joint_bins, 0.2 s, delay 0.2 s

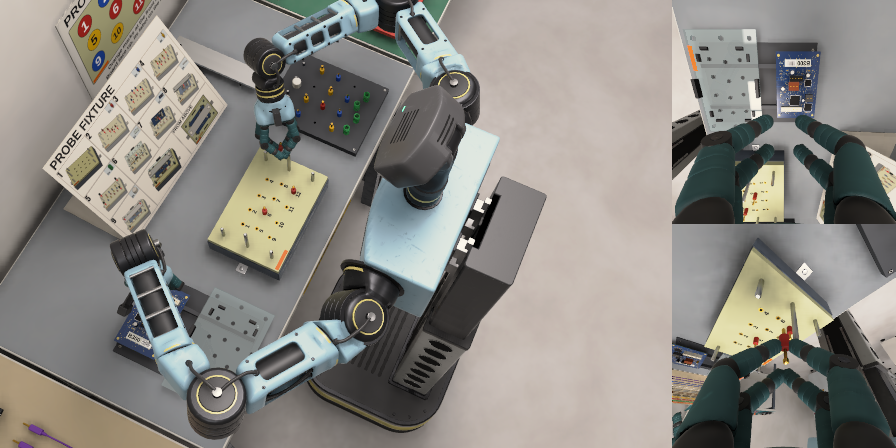R joints 77 49 -81 108 -70 83 17, 383 -96 153, -32 38 -87, -77 -64 1, 4, tips 19 -9 129, 19 11 131, -19 4 130, -19 -5 130. L joints 117 63 -119 106 -80 83 38, 461 300 179, 0 0 -100, 100 -2 0, 22, tips 19 19 131, 19 -19 131, -19 -19 131, -19 19 131. Torso joints 768. Base. Camera 11 568 1672, 12 -34 -93, -91 -42 4

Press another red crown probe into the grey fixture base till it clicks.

126 98 124 108 121 121 136 0 128 128 128 128 128 128 128 128 128 128 128 128 128 128 128 128 128 128 128 50 128 128 128 128 128 128 128 128 128 128 128 128 128 128 128 128
